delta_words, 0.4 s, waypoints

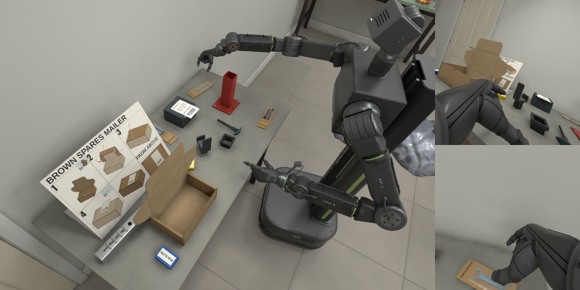R -13 847 1173, -33 87 -37, -75 0 66, 36, tips 13 6 105, 13 72 106, 5 37 62, -8 34 55, -18 33 50. L 220 885 611, -43 33 84, 89 29 34, 61, tips 13 11 103, 13 -89 104, 5 -37 63, -8 -34 56, -18 -33 50. Base. Camera 975, 6 79 61, 100 -7 0

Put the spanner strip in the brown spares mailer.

R down 36 tipaway 0t500500500i500500500m500500500r500500501l501500500 L down 36 close 1t500500500i500500500m500501501r500500500l500500500 B500500500
